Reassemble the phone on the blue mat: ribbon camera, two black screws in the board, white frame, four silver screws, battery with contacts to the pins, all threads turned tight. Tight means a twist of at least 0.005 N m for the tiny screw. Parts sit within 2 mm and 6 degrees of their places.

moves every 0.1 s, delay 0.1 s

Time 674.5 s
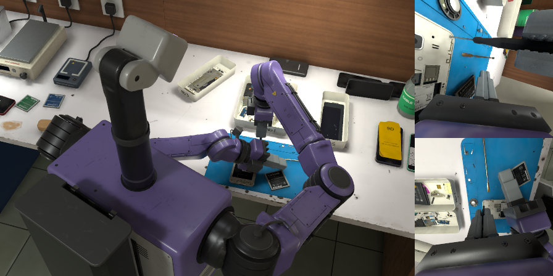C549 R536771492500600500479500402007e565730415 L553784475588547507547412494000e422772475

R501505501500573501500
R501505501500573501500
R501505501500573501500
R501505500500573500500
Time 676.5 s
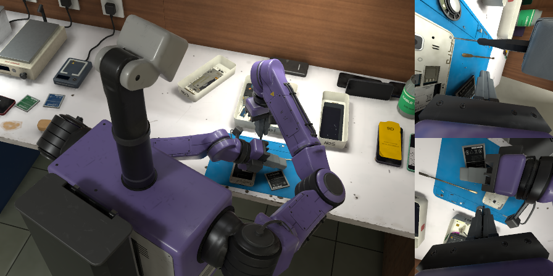C549 R536769493500600500411500454007e562736415 L553784475588547507547412495000e422772475

R500500499500430501500e508487498
R500500499500429501500
R500500499500429501500
R500500499500429500500
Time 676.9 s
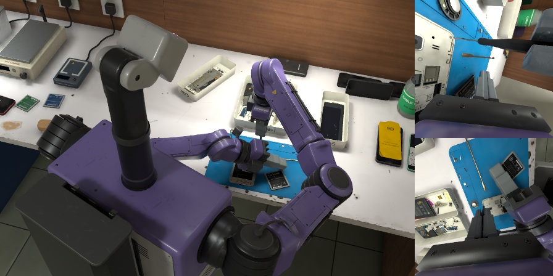C549 R536769492500600500477500403007e565731415 L553784475588547507547412495000e422772475

R500500499500430500500
R500499499501429500500
R500499499501429500500e506487497
R501500499500429500500
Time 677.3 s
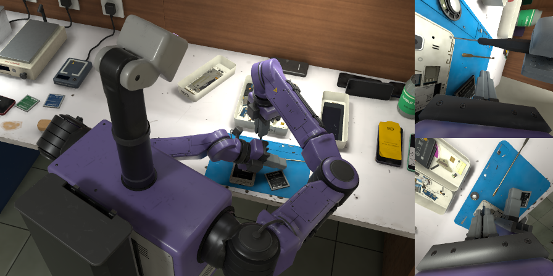C549 R536769492500600500559500419007e567725415 L553784475588547507547412495000e422772475

R501500499500430500500
R501500500500430500500
R500500500500429500500
R501500500500429500500e501488501
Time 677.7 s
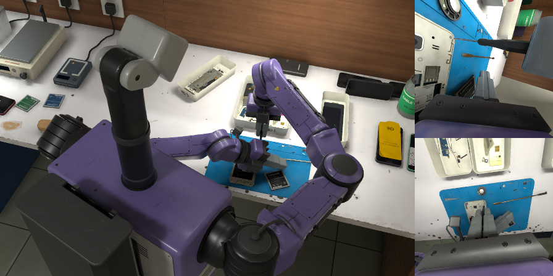C549 R536769492500600500600500491007e568719414 L553784475588547507547412495000e422772475

R501500501500429500500
R501501500500434501500
R501502500500453500500
R500503500500480500500
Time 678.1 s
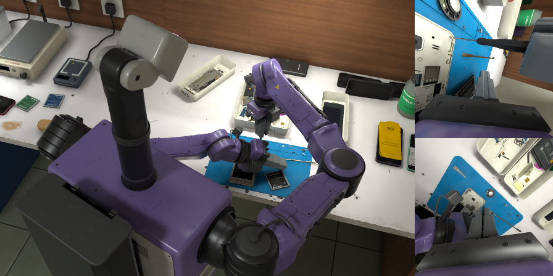C549 R537770492500600500574500568007e569715414 L553784475588547507547412495000e422772475

R500503500500517500500
R499503500500547500500
R499501500500565500500e498516501
R499502500500572500500
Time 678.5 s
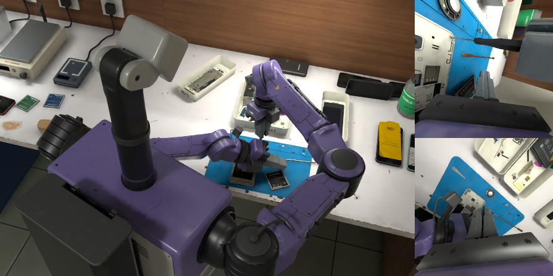C549 R537771492500600500587500550007e569715414 L553784475588547507547412495000e422772475

R499502500500573500500
R499502500500573500500
R499501500500573500500
R499501500500573500500
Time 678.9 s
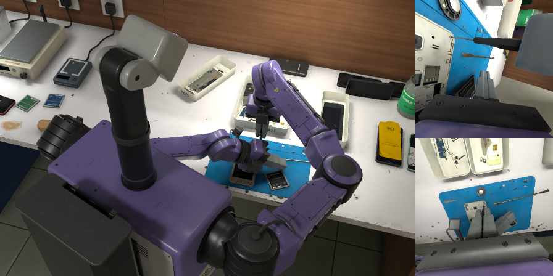C549 R536771492500600500594500466007e568721414 L553784475588547507547412495000e422772475

R499502500500573500500e495519500
R499502500500572500500
R499503501500573500500
R500504501500573500500
